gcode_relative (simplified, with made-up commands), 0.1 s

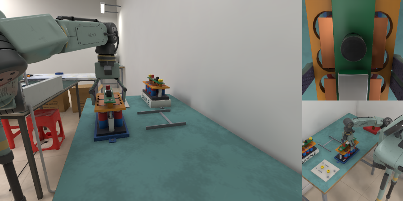R 563 -3 104, 0 0 -100, -100 0 0, 99. Camera 550 -599 284, 29 91 -29, 96 -29 2

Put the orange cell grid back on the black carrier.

G91 G1 X0.0 Y-0.1 Z-2.2 A0.0 B0.0 C0.0 S93.4
